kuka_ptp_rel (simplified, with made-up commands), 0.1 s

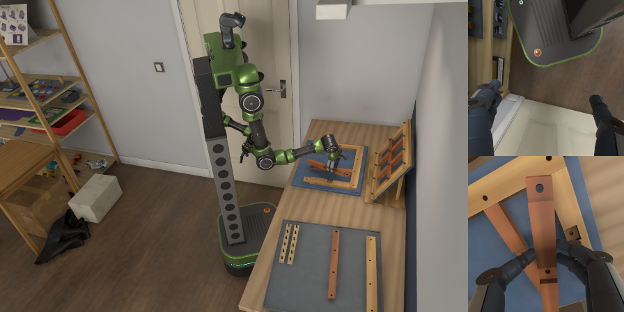R joints 8 0 105 29 -78 133, 507 -228 865, -1 -1 -100, -76 -65 1, 25, tips 0 -21 144, 12 21 146, -12 20 146. L joints -24 -41 103 1 -98 1, 90 216 684, 7 -3 -100, -92 39 -7, 126, tips 0 75 145, 12 -74 147, -12 -74 147. Torso joints 670. Base. Camera -122 -1704 2205, 4 80 -60, 98 -15 -13

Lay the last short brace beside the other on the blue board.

R: PTP_REL {A1 -2.96, A2 2.41, A3 -2.86, A4 -0.05, A5 0.35, A6 -0.11}
R: GRIP(9.8)
